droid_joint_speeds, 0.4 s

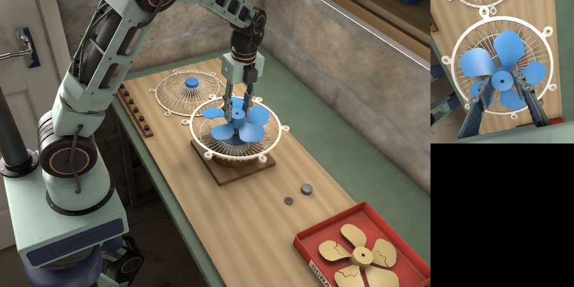R joints 8 26 25 103 -13 53 -67, 497 100 193, 0 0 -100, 100 0 0, 47. Torso joints 393. Base. Camera 7 -619 913, 36 61 -70, 88 -47 5

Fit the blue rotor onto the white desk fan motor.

[-0.01, 0.04, -0.01, 0.03, -0.02, -0.06, 0.02, 0.73, 0.000, 0.000, 0.000, 0.000]
